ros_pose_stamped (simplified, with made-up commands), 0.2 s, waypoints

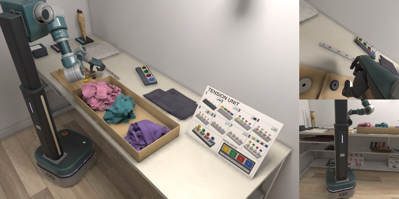R 319 -203 859, 0 0 -100, 80 -61 0, 22, tips 16 21 106, 17 73 107, 6 44 74, -10 40 66, -22 39 59. Base. Camera -912 -1323 1827, 70 39 -60, 48 -87 0
pose: {position: {x: 0.3194, y: -0.2032, z: 0.8591}, orientation: {x: 0.896, y: 0.444, z: -0.002, w: 0.000}}
gripper: {position: 0.0225}
thumb: {thumb_x: 0.0161, thumb_y: 0.0207, thumb_z: 0.1065}
index: {index_x: 0.0166, index_y: 0.0728, index_z: 0.1073}
middle: {middle_x: 0.0062, middle_y: 0.0436, middle_z: 0.0743}
ring: {ring_x: -0.0097, ring_y: 0.0404, ring_z: 0.0662}
little: {little_x: -0.0216, little_y: 0.0390, little_z: 0.0593}
base: {forward: 0.0000, left: 0.0000, turn_left: 0.000}

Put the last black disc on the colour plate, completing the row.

pose: {position: {x: 0.3026, y: -0.1754, z: 0.8361}, orientation: {x: 0.898, y: 0.439, z: -0.002, w: 0.000}}
gripper: {position: 0.0226}
index: {index_x: 0.0164, index_y: 0.0728, index_z: 0.1073}
middle: {middle_x: 0.0062, middle_y: 0.0436, middle_z: 0.0744}
ring: {ring_x: -0.0097, ring_y: 0.0404, ring_z: 0.0663}
little: {little_x: -0.0214, little_y: 0.0390, little_z: 0.0593}
